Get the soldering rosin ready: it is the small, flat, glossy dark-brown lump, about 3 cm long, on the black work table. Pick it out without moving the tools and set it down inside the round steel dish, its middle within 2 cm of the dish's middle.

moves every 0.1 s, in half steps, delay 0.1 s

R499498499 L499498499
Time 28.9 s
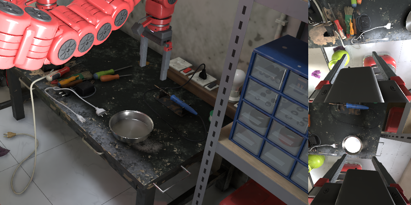C535 R513646494500600500567500426080e481584458 L425661546500600500567500426080e413598499

L501498501
L510500513507498501500
L527506530514494503500
Re504498501 L549514547524490502500e513526510
Re504500501 L569522561530486499500e515536516
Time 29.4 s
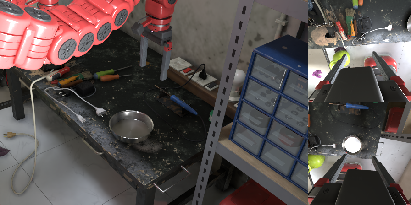C535 R513646494500600500567500426080e481584458 L428662549498600504568504427080e414600500

Re504498501 L586528567534480495500e517542517
L594536567533474488500e515544524
Re504496501 L597540565531470480500e511540528
Re506498500 L590546557523466475500e507538533
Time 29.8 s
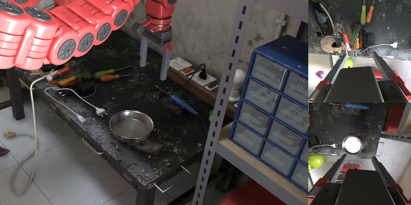C535 R513646494500600500567500426080e481584458 L443667561498598522577515438080e417606505

L579542552519462470500e504532533
L563536544512462469500e501524535
L545528534507466470500e497518528
L531518526504472476500e497510523
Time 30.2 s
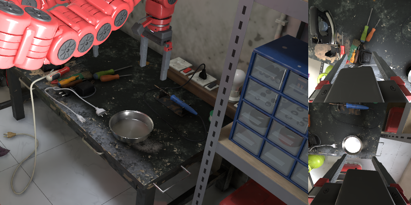C535 R513646494500600500567500426080e481584458 L454675569505595531589510456080e418610510

L518508516503482483500e496506513
Le497504506
L503500500
hold
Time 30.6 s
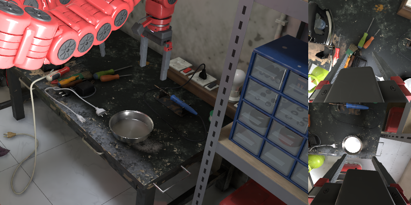C535 R513646494500600500567500426080e481584458 L459677573511594534595501468080e417611513

hold
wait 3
L499496499
L497494497
hold
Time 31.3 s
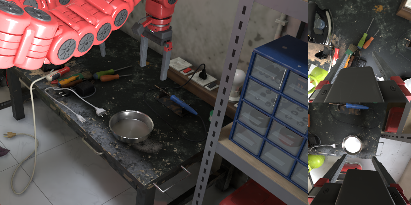C535 R513646494500600500567500426080e481584458 L459677573511593534595500468080e417611513

L499496499
hold
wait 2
R499502499e504502499 L499502499e501504504
R499514499e504514499 L499514499e501518504
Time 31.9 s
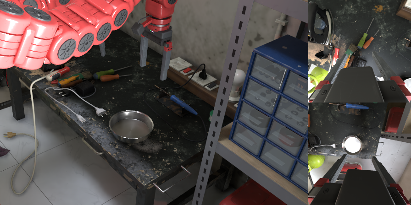C535 R513646494500600500567500426080e481584458 L459677573511593534595500468080e417611513

R499534499e504534499 L499534499e501536504
R499550499e503550500 L499550501e500550506
R499562499e503560500 L499562501e500558506
R499566499e503562500 L499566499e500560506
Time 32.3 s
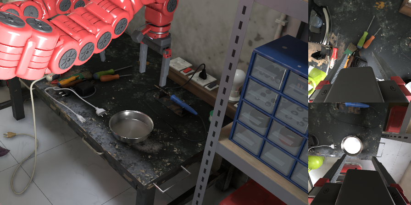C535 R513653494500600500567500426080e481589458 L459684573511593534595500468080e417616513

R499562499e503560500 L500562497e501558504
R499554499e503554500 L500554497e501554504
R499540499e504546501 L500540500e503550503
R499522499 L499522499
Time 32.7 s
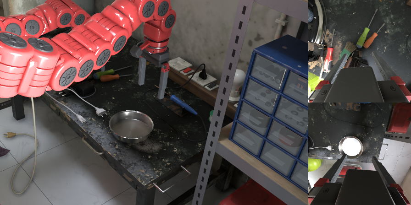C535 R513665494500600500567500426080e481602458 L459696573511593534595500468080e417629513

hold
hold
hold
hold
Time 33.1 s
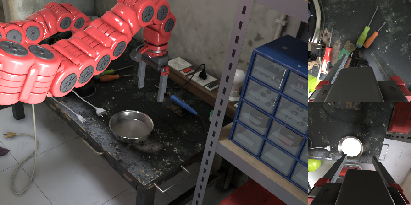C535 R513666494500600500567500426080e481604458 L459697573511593534595500468080e417631513

R504496487 L500504500500498500460
R512490475e513492479 L500508500500498500460
R520484458e520484463 L500516500500498500460
R527478445e527476451 L500524500500500500463
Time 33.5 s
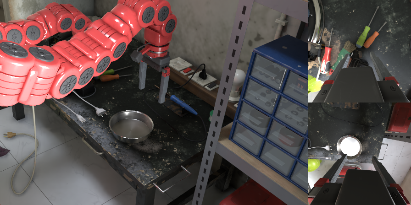C535 R515665491500600500567500426080e482603455 L459699573511593534595500469051e417631513

R532474435e530472442 L500536500
R535474432e537466435 L499544501500498500500
R536472431e542460431 L499544501
R535472430e543454427 L500538500
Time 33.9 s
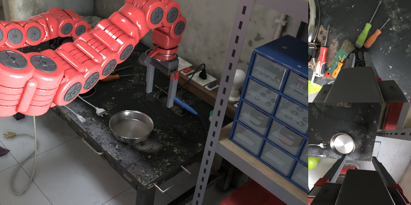C535 R521661481501600500567500426080e485599447 L459705573510594534595501470029e417632515

R529476432e540458432 L500526500
R527476439e535460438 L501516499
R520482455e526470455 L500508500
R516486468e520478469 L499506499
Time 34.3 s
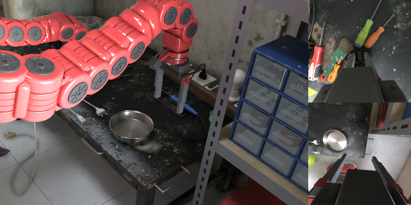C535 R527657469500600500567500426080e493590433 L459710573510593534595501470029e417633517

R507492482e514488486
R502496490
hold
L499498499500500500481
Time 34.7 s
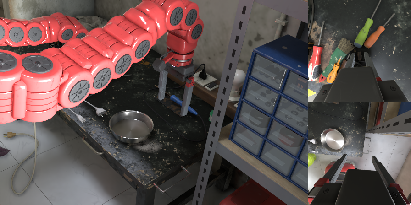C535 R528656467500600500567500426080e494589431 L459711573510593534595500470029e417633517

hold
hold
hold
L499498499500500500496
